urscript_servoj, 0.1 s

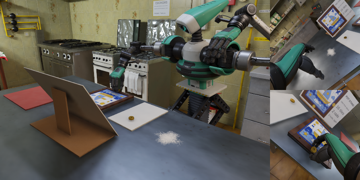R joints 95 70 -88 120 69 -56 32, 508 -200 49, 1 1 -100, 92 39 1, 35, tips 15 22 125, 24 72 126, 6 71 125, -10 40 66, -21 39 59. L joints 102 99 -46 126 96 -88 29, 379 366 307, 16 0 -99, -99 0 -16, 96, tips 15 12 123, 21 -106 124, 4 -106 125, -13 -107 122, -28 -104 102. Torso joints 219. Base. Camera 1090 847 468, -53 -78 -34, -83 56 -1
servoj([1.6525, 1.2290, -1.5278, 2.0922, 1.2059, -0.9776, 0.5632]) # right
rq_move(163) # right
set_thumb([0.015, 0.022, 0.125]) # right
set_index([0.024, 0.072, 0.126]) # right
set_middle([0.006, 0.071, 0.125]) # right
set_ring([-0.010, 0.040, 0.066]) # right
set_little([-0.021, 0.039, 0.059]) # right
servoj([1.7724, 1.7306, -0.7966, 2.1931, 1.6699, -1.5282, 0.5070]) # left
rq_move(0) # left
set_thumb([0.015, 0.012, 0.123]) # left
set_index([0.021, -0.106, 0.124]) # left
set_middle([0.004, -0.106, 0.125]) # left
set_ring([-0.013, -0.107, 0.122]) # left
set_little([-0.028, -0.104, 0.102]) # left
set_torso([0.219])
set_base([0.000, 0.000, 0.0000])

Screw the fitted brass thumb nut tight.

servoj([1.6431, 1.2416, -1.5180, 2.0461, 1.3522, -0.9110, 0.3156]) # right
rq_move(162) # right
set_middle([0.007, 0.071, 0.125]) # right
set_little([-0.021, 0.039, 0.060]) # right
set_base([0.000, 0.000, -0.0001])
